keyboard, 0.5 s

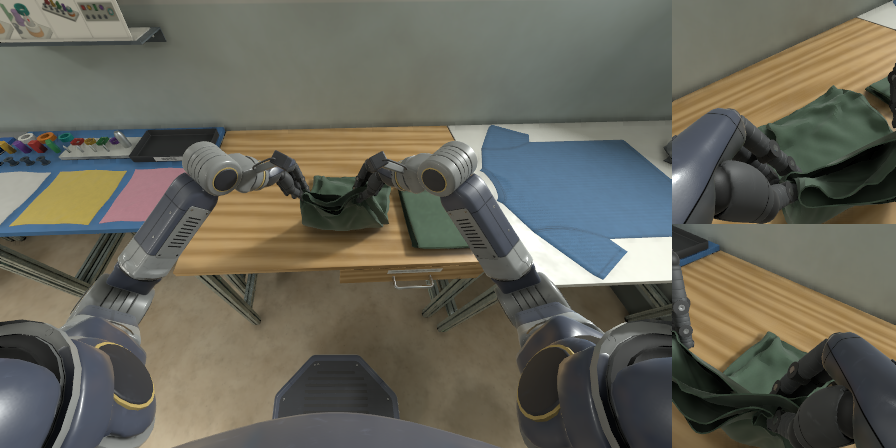R 56 433 396, -41 91 -1, -18 -7 98, 0, tips 13 37 125, 23 51 125, 5 53 128, -13 47 122, -27 49 109. L -82 439 403, 41 91 -1, -15 6 -99, 0, tips 14 -42 124, 23 -54 127, 1 -49 127, -13 -47 122, -28 -49 110. Base. Head 0 54. Camera 766, 0 81 58, 100 0 0

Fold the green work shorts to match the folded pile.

R> f1 w53 k5 e4 x1 L> a2 f1 w53 k5 q4
